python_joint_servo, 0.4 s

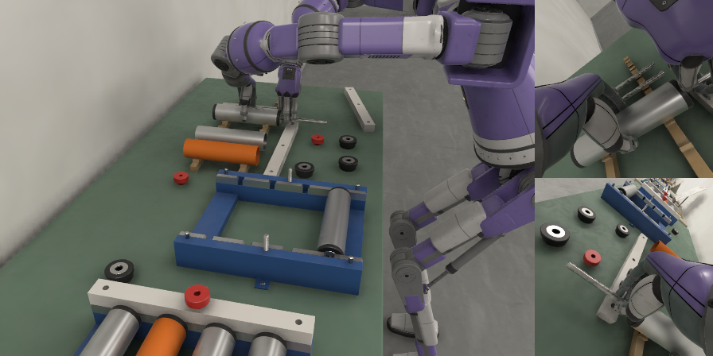R joints 126 32 -114 98 -63 37 136, 479 -3 845, 2 0 -100, -4 100 0, 5, tips 15 39 123, 23 59 125, 6 58 125, -10 43 56. L joints 121 13 -114 52 143 -55 -72, 606 -5 845, -1 0 -100, 1 100 0, 42, tips 15 -16 125, 21 -73 125, 4 -73 125, -12 -74 121. Torso joints 371. Base. Camera 299 1169 1345, 18 -84 -51, -98 -21 1
right.servo_j([2.196, 0.562, -1.989, 1.717, -1.100, 0.652, 2.381])
right.gripper.move(0.005)
right.move_thumb(0.015, 0.039, 0.123)
right.move_index(0.023, 0.059, 0.125)
right.move_middle(0.006, 0.058, 0.125)
right.move_ring(-0.010, 0.043, 0.056)
left.servo_j([2.115, 0.235, -1.992, 0.914, 2.495, -0.958, -1.252])
left.gripper.move(0.042)
left.move_thumb(0.015, -0.016, 0.125)
left.move_index(0.021, -0.073, 0.125)
left.move_middle(0.004, -0.073, 0.125)
left.move_ring(-0.012, -0.074, 0.121)
torso.move(0.371)
base.move(0.000, 0.000, 0.000)

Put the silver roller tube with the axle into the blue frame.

right.servo_j([2.183, 0.551, -1.971, 1.672, -1.081, 0.675, 2.347])
right.move_thumb(0.016, 0.037, 0.124)
right.move_index(0.023, 0.060, 0.125)
right.move_middle(0.006, 0.059, 0.125)
right.move_ring(-0.010, 0.042, 0.056)
left.servo_j([2.113, 0.235, -1.991, 0.913, 2.496, -0.958, -1.254])
left.gripper.move(0.027)
left.move_thumb(0.017, -0.041, 0.120)
left.move_index(0.021, -0.060, 0.123)
left.move_middle(0.005, -0.067, 0.123)
left.move_ring(-0.012, -0.072, 0.121)
